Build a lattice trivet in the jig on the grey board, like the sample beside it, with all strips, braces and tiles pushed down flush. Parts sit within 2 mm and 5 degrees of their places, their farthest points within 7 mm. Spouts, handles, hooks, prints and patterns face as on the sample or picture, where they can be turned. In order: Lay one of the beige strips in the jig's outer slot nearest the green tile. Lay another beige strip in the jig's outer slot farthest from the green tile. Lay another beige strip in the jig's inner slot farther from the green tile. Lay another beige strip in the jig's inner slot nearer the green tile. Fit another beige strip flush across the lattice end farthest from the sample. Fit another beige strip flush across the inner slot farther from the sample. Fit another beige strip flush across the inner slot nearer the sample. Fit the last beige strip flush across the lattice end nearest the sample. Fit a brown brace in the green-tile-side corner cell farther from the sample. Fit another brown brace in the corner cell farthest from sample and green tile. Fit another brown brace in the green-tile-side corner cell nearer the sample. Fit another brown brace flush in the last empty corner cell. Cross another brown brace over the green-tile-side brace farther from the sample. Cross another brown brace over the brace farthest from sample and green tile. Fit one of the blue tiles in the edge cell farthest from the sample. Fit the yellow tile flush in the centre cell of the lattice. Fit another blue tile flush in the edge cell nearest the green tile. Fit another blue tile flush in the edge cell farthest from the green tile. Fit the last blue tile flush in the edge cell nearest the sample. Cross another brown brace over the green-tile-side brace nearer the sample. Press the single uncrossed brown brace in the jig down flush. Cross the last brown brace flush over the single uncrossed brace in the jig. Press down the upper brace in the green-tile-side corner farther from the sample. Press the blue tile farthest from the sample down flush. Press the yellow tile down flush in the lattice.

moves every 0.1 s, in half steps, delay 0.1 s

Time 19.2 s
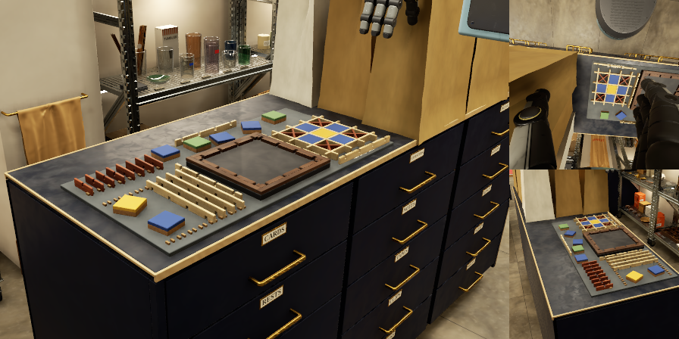C526 R585567600500600500436500423152t500408676i530590678m500590678r470590678e604398544

hold
R488506490t500503500i500497500m500497500r500497500
R470514477t500507500i500493500m500493500r500493500
R446526460500502500500t500510500i500490500m500490500r500490500
R427534445t500510499i500490499m500490499r500490499
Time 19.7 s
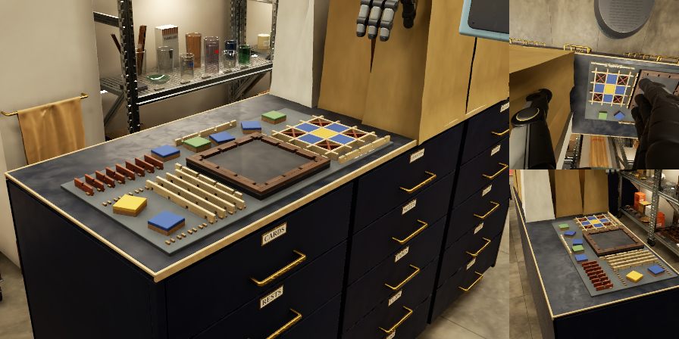C526 R580569596500600500435500424145t500414677i530583679m500583679r470583679e600398544

R413542434500502500500t500509499i500490499m500490499r500490499
R406546429500502500500t500508500i500490500m500490500r500490500
R403548424t500507500i500490500m500490500r500490500
R401548425500502500500t500507500i500489500m500489500r500489500
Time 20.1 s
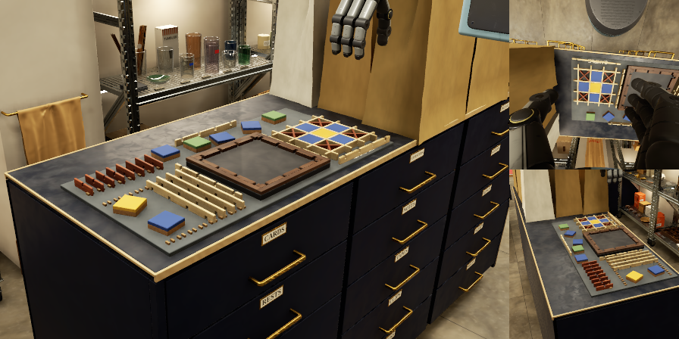C526 R561579582500600500434500425122t500425676i530570678m500570678r470570678e584403542

R401546425t500507500i500489500m500489500r500489500e406530474
R401548425501502502500t500507499i500489500m500489500r500489500e406534469
R401548425501502502500t500508499i500489500m500489500r500489500e409536466
R403548424t500509500i500488500m500488500r500488500
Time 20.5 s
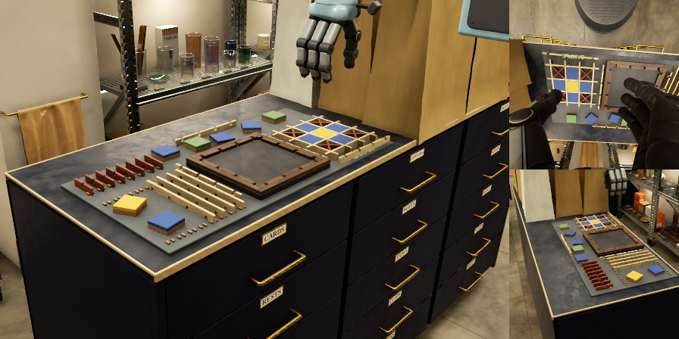C526 R541589566500600500433500426101t500433676i530556678m500556678r470556678e565410536

R403546424500502500500t500509500i500488500m500488500r500488500
R401548425t500510500i500488500m500488500r500488500
R406546429499504503500t500510500i500488500m500488500r500488500
R415540435t500510500i500488500m500488500r500488500
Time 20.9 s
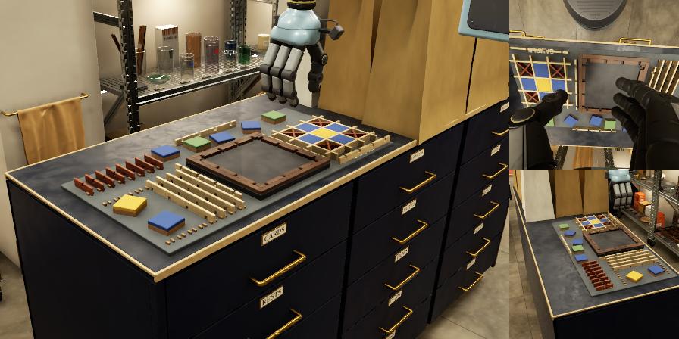C526 R521598551501600500432500427076t500443676i530542678m500542678r470542678e547419527

R433532449t500510500i500488500m500488500r500488500
R451524462500500500500t500511500i500488500m500489500r500489500
R470514477t500512500i500489500m500489500r500489500
Rt500512500i500489500m500489500r500489500
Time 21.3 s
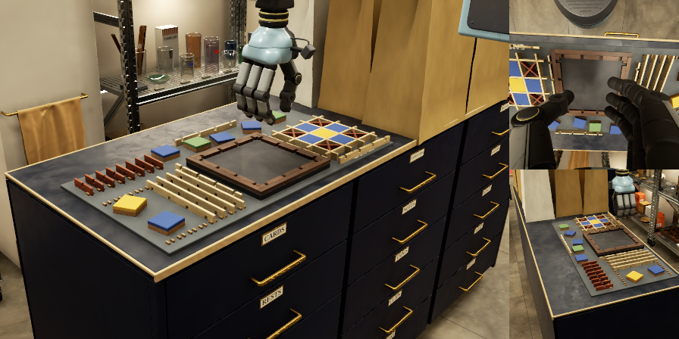C526 R510604543501600500431500428054t500453676i530530678m500530678r470530678e539424522

R499500498t500512500i500489500m500488500r500488500
Rt500512500i500495500m500495500r500495500
R500500500t500512500i500495500m500495500r500495500
Rt500512500
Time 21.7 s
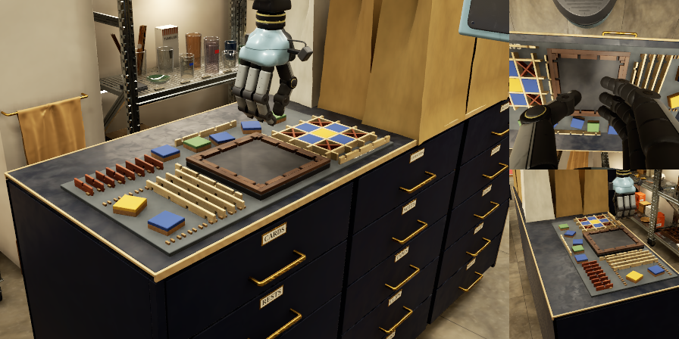C526 R510604543500600500431500428028t500468676i530519678m500519678r470519678e538424521

Rt500512500
R497502508500506500500t500504498i500496499m500496499r500496499
R486506521500516500500t500501500i500499500m500499500r500499500
R475512535499530503500t500502500i500499500m500499500r500499500e489520510
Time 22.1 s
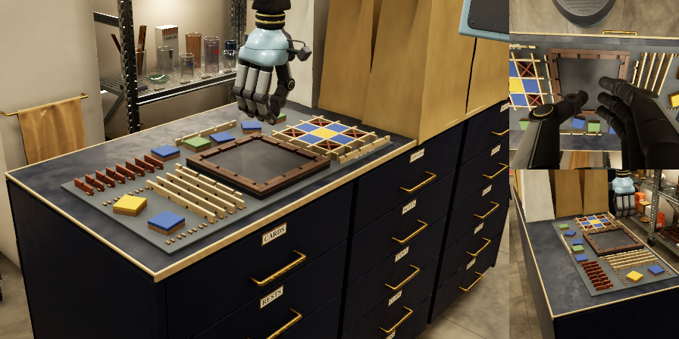C526 R509604544500600500428500431016t500477675i530516678m500516678r470516678e538425521

R465516551499542503500t500503500
R458520564497552504500t500504500
R451522572497558504500t500502500i500499500m500499500r500499500
R449524575499562503500t500508497i500495498m500495498r500495498
